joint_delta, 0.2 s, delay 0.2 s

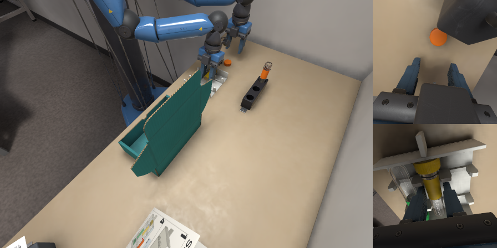R joints -36 12 84 -10 -103 126, 428 -11 29, 0 -20 -98, 100 -3 1, 32. L joints -4 3 102 0 -105 -87, 451 188 64, 0 0 -100, -100 3 0, 54. Torso joints 735. Base. Camera 731 -566 617, -33 43 -84, 82 58 -3

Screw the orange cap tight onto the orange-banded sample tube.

R490496577459457392500 B500500500
